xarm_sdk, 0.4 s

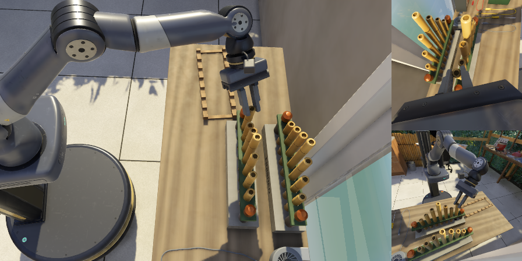R 730 -60 226, 19 -62 -76, -95 -30 0, 20. Base. Camera 508 -436 903, 9 44 -89, 99 -15 3
arm.set_servo_cartesian([730.4, -59.8, 225.8, 179.8, -40.3, -72.3])
arm.set_gripper_position(158)
base.move(0.0, 0.0, 0.0)

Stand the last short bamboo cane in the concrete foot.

arm.set_servo_cartesian([729.8, -59.3, 185.1, 179.9, -40.3, -72.3])
arm.set_gripper_position(0)
base.move(0.1, 0.1, 0.0)
